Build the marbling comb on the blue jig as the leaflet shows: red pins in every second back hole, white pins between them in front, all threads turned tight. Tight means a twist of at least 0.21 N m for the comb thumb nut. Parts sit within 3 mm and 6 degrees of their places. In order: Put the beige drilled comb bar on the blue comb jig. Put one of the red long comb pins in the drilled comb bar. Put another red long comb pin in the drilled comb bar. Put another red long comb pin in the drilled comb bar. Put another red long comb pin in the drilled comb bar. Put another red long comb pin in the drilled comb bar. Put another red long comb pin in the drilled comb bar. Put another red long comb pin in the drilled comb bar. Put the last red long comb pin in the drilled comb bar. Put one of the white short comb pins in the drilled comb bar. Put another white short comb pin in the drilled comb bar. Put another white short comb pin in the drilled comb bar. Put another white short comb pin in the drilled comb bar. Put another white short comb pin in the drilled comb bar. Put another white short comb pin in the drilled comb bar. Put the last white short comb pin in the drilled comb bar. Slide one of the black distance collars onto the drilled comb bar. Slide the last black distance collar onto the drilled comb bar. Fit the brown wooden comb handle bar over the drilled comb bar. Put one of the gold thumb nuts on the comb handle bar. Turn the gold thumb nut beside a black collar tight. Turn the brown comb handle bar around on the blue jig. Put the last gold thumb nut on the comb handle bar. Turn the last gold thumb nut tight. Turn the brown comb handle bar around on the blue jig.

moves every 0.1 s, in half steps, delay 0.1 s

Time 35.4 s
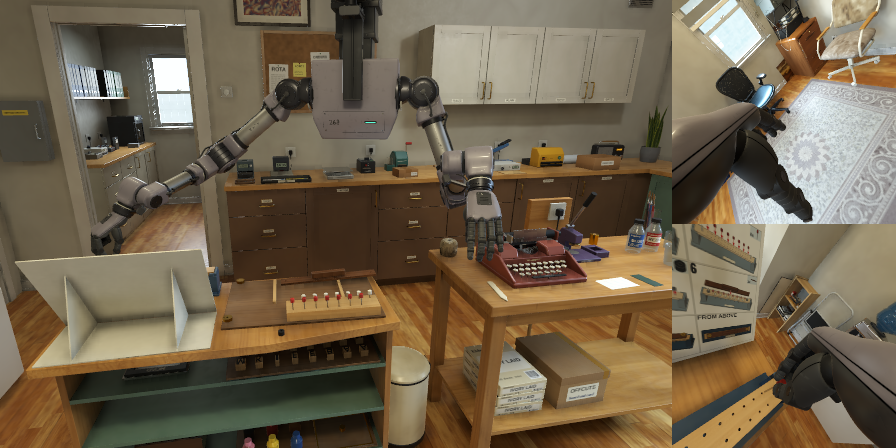C518 R322621544500600500424500435003t515537624i521554625m505556625r488542556l472540551e395554619 L583590482500600500518500598096t515512623i526395624m505394625r484394622l460398603e600579577

hold
hold
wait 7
R500502500
R500504500
R502504500
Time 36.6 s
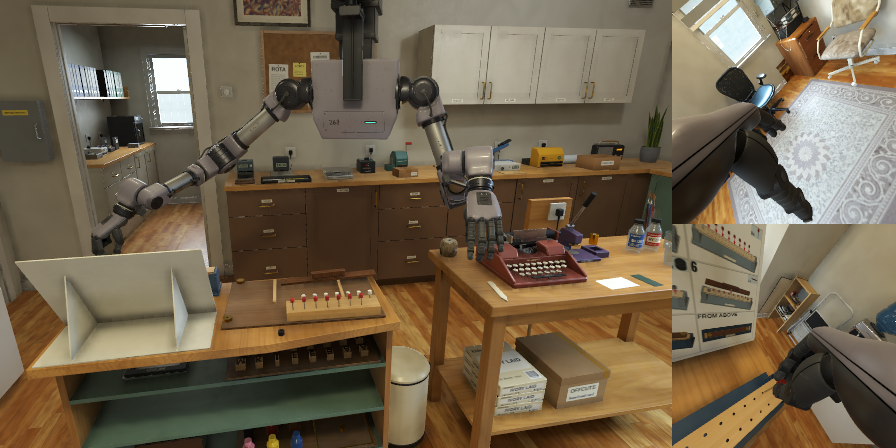C518 R322621544500600500424500435003t515537624i521554625m505556625r488542556l472540551e395555619 L583590482500600500518500598096t515512623i526395624m505394625r484394622l460398603e600579577

hold
R500502500
R500504500
R500506500
R500508500
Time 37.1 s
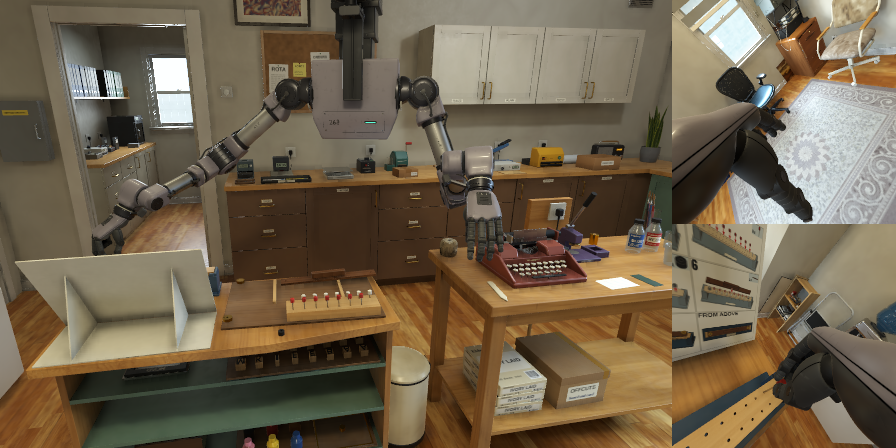C518 R322622544500600500424500435003t515537624i521554625m505556625r488542556l472540551e396555618 L583590482500600500518500598096t515512623i526395624m505394625r484394622l460398603e600579577

hold
hold
hold
R500516500
R498532498502500498500
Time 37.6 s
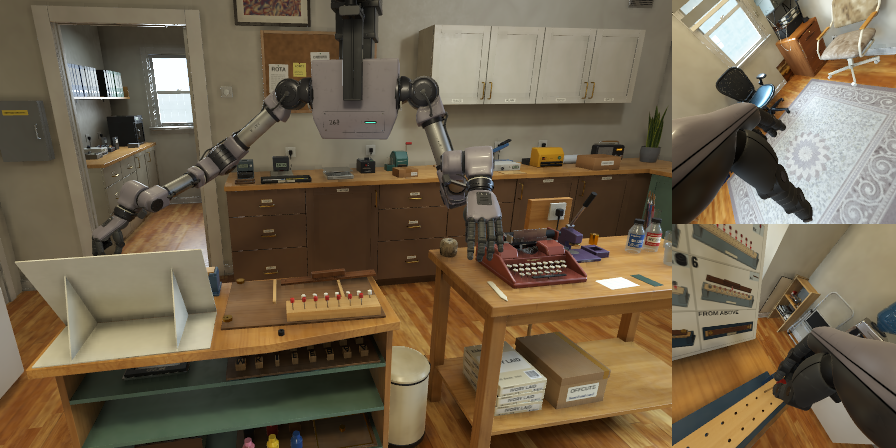C518 R322623544500600500424500435003t515537624i521554625m505556625r488542556l472540551e396556618 L583590482500600500518500598096t515512623i526395624m505394625r484394622l460398603e600579577

R500544498504500497500
R499544496504500499500
R500538498504500499500
R500528498t502508498i500495498m500495498
R500516500t501503499i500498499m500498499
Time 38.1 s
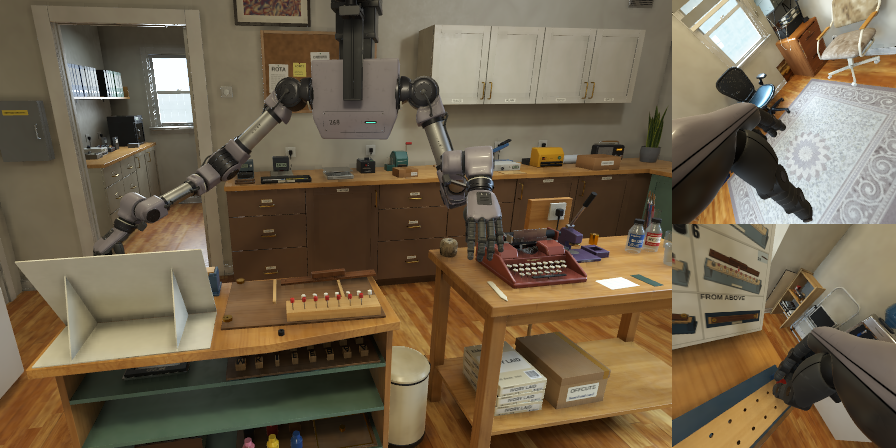C518 R322634544502600503424503435003t515537624i521554625m505556625r488542556l472540551e400559608 L583590482500600500517500598096t515512623i526395624m505394625r484394622l460398603e599579577

R500506500t500499500i500501500m500501500
hold
R500500500t500499500i500501500m500501500
Ri500501500m500501500
Rt500497500i500503500m500503500
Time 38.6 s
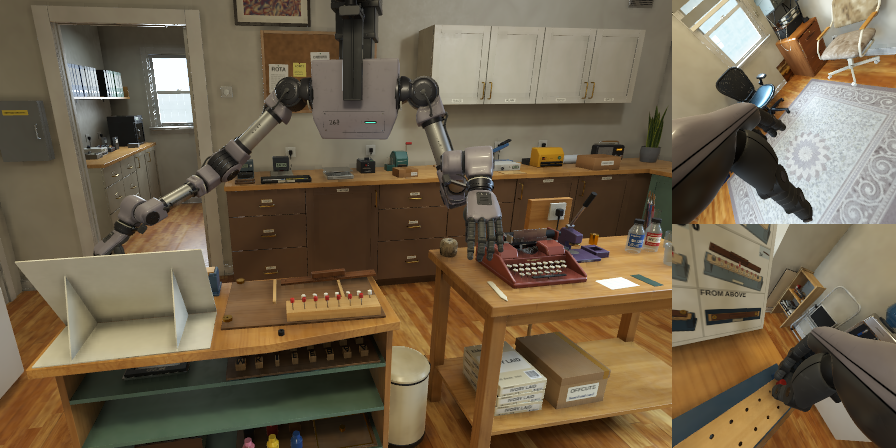C518 R322635544501600503424503435007t515535624i521556625m505558625r488542556l472540551e400559606 L583590482500600500518500598096t515512623i526395624m505394625r484394622l460398603e600579577

Ri500504500m500504500
Ri500504500m500503500
R500496500t500500499m500501500
R502472500t500499500i500504500m500501500r500499503l500499502
R509448505t500498500m500501500r500498506l500499504
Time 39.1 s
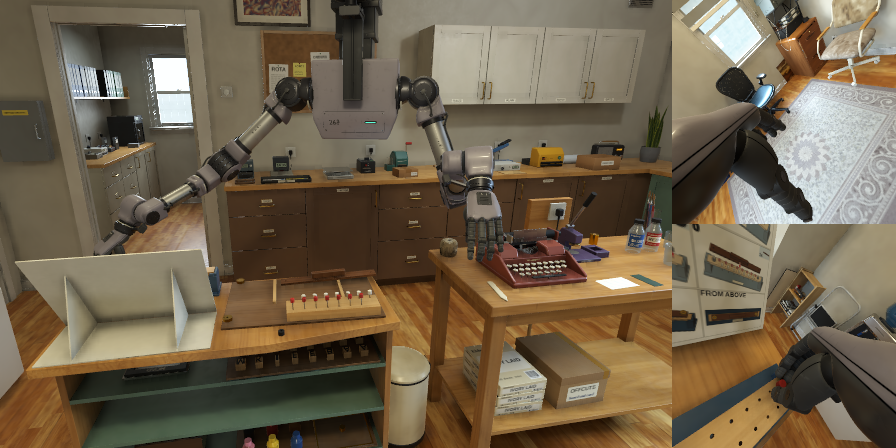C518 R322633544501600503424503435014t515533624i522561625m505562625r488542556l472540552e400559608 L583590482500600500518500598096t515512623i526395624m505394625r484394622l460398603e600579577

R535442516r500498507l500499504
R567452527m500501500r500499506l500499505
R591466535r500500504l500499504
R600478538r500500503l500499503
R601486536
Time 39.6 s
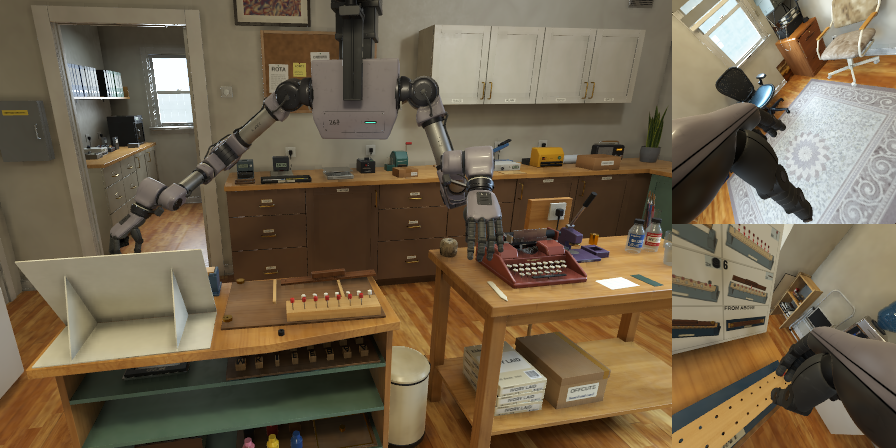C518 R340621551500600503424502436017t515531624i522563625m505563625r489540565l473538558e395551636 L583590482500600500518500598096t515512623i526395624m505394625r484394622l460398603e600578577

R595494533l500500501
R567516525
R537534514
R515528506
R504510501
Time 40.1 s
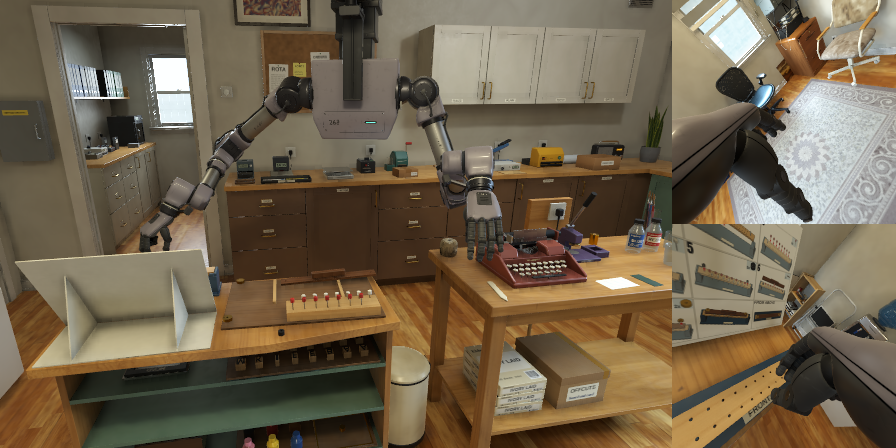C518 R355625556501600503424503435018t515531624i522563625m505563625r489540566l473538559e396549645 L583590482500600500517500598096t515512623i526395624m505394625r484394622l460398603e600579577

hold
hold
R500502500 B499501501
B497503506
B491508515
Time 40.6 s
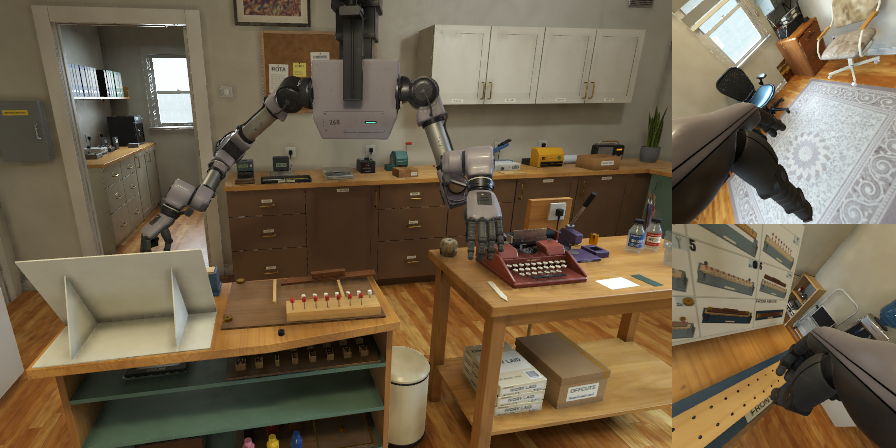C518 R355625556501600503424503435018t515531624i522563625m505563625r489540566l473538559e397550645 L584590482500600500517500599096t515512623i526395624m505394625r484394622l460398603e600579577

B485514525
B478520536
B472525546
B467530554
B462534562
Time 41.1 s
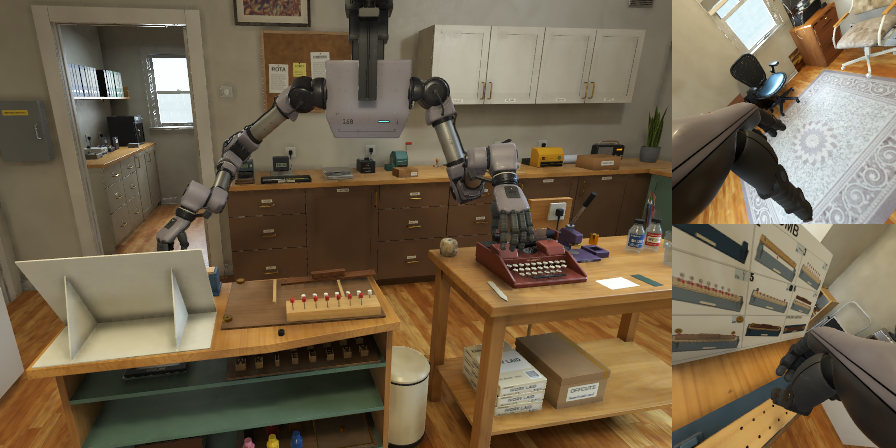C518 R375625545501600503433503426018t515531624i522563625m505563625r489540566l473538559e405550640 L611590501500600500505500600096t515512623i526395624m505394625r484394622l460398603e613579594

B457537570
B454539574
B452541578
B450542580
B450541579
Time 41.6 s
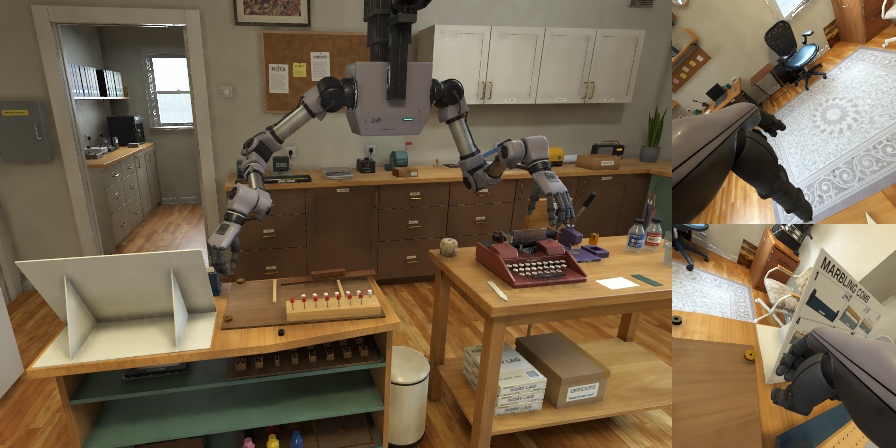C518 R423626531500600504455503411018t515531624i522563625m505563625r489540566l473538559e425550630 L663590551500600500478500598096t515512623i526395624m505394625r484394622l460398603e639578640

B450542581
B453540577
R500498498500500500500 B455538573
B458535567
B462533562
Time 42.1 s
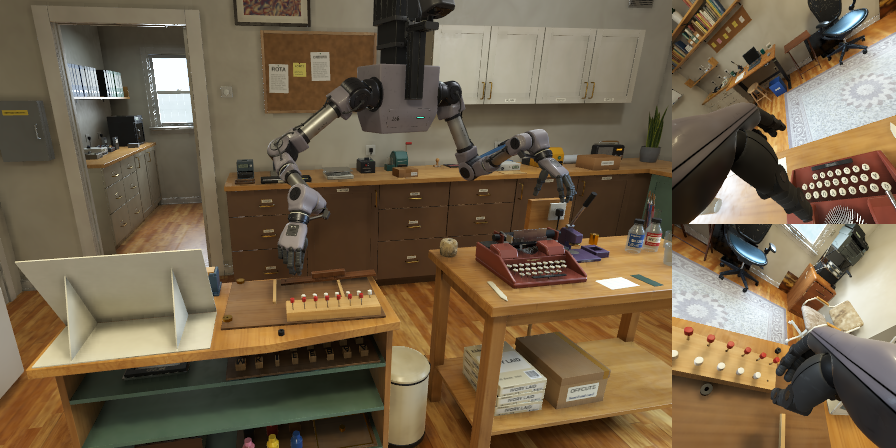C518 R475625531499600503482503402018t515531624i522563625m505563625r489540566l473538559e450551627 L699590618500600500451500587096t515512623i526395624m505394625r484394622l460398603e651578697

B467529554
B473524545
B479519535
B485514526
B492508514
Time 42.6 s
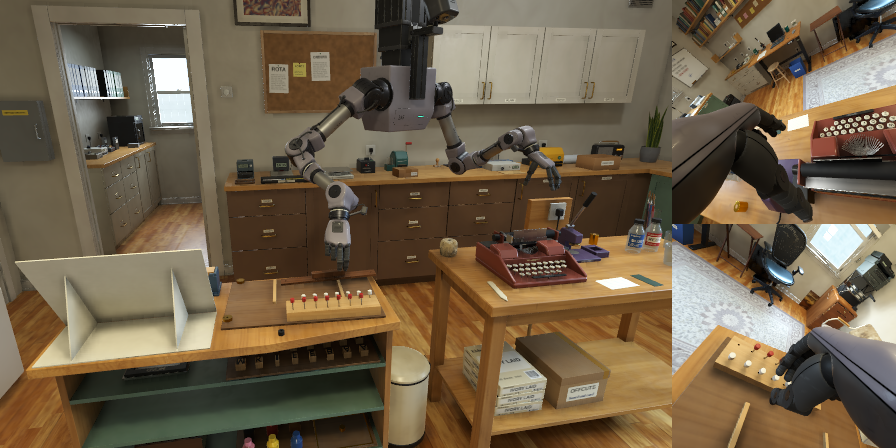C518 R506626538498600503499503400018t515531624i522563625m505563625r489540566l473538559e466550628 L712590663500600500437500577096t515512623i526395624m505394625r484394622l460398603e650578736

hold
hold
hold
hold
hold
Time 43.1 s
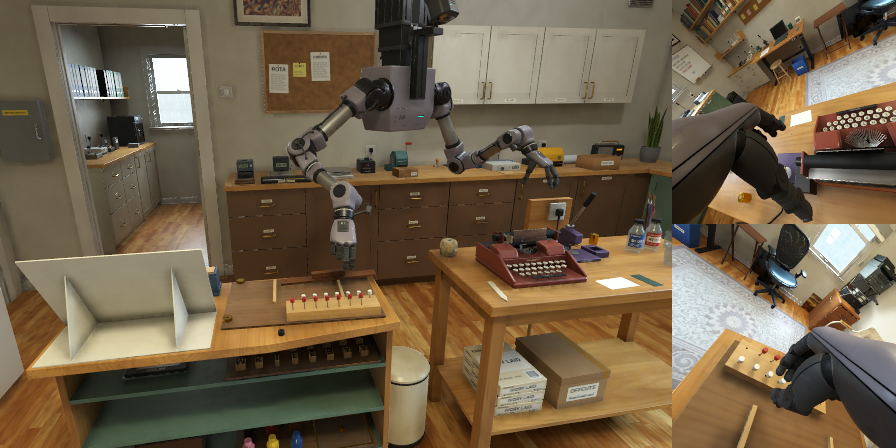C518 R509625539498600503501503400018t515531624i522563625m505563625r489540566l473538559e468550628 L712590667500600500436500577096t515512623i526395624m505394625r484394622l460398603e650579740

hold
R508488485500496500500
R515478467498492498500
R523492445498486498500
R531516432498482498500
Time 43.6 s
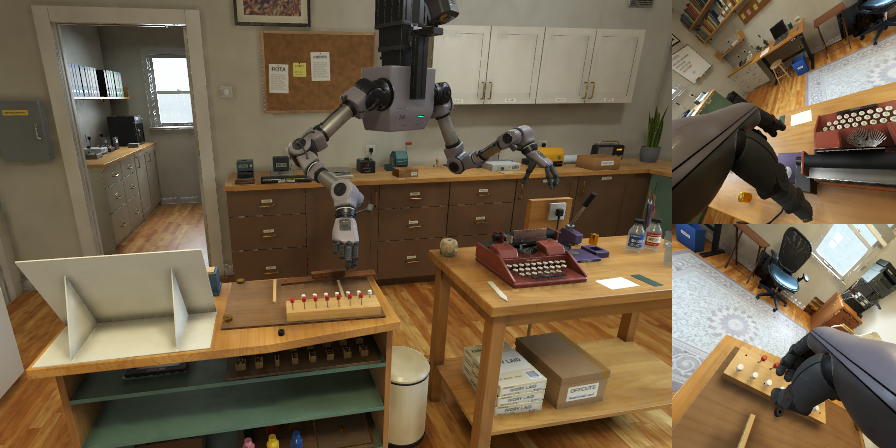C518 R511623532499600502507502400018t515531624i522563625m505563625r489540566l473538559e472553625 L712590667500600500436500576096t515512623i526395624m505394625r484394622l460398603e650579740

R535534433498484498500
R530538440496486499500
R518540462496490499500
R508538485
R502526498
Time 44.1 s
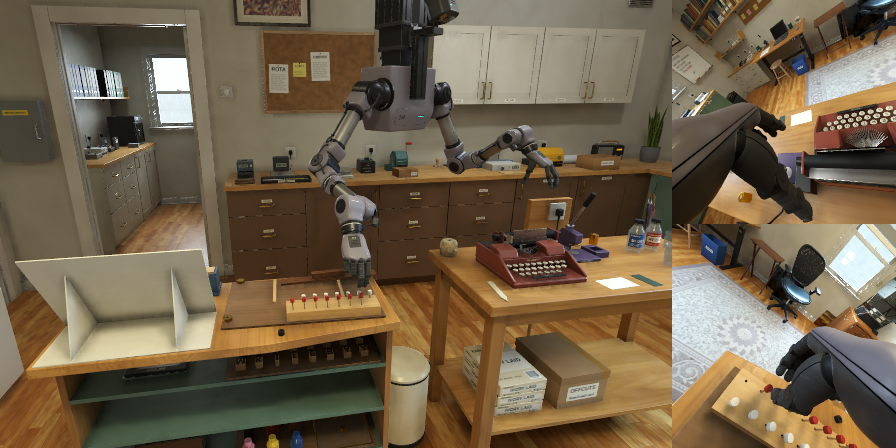C518 R518632520500600500517500402018t515531624i522563625m505563625r489540566l473538559e489563620 L712590667500600500436500576096t515512623i526395624m505394625r484394622l460398603e650579740

R500512500
hold
hold
hold
R502514502
